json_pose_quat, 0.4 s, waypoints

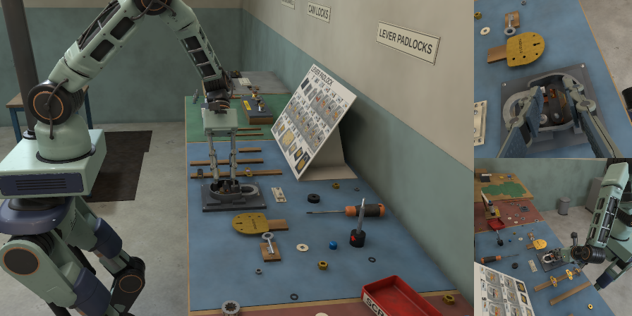R 451 -51 75, 1 -71 -71, -100 -2 1, 32. Base. Camera 362 -1042 590, 11 90 -43, 99 -12 1
{"arm": {"position": [0.451, -0.051, 0.075], "rotation": [0.270, 0.661, -0.646, 0.271], "gripper": 0.032}, "base": [0.000, 0.000, 0.000]}

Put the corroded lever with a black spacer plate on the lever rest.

{"arm": {"position": [0.452, -0.052, 0.050], "rotation": [0.270, 0.658, -0.648, 0.272]}}
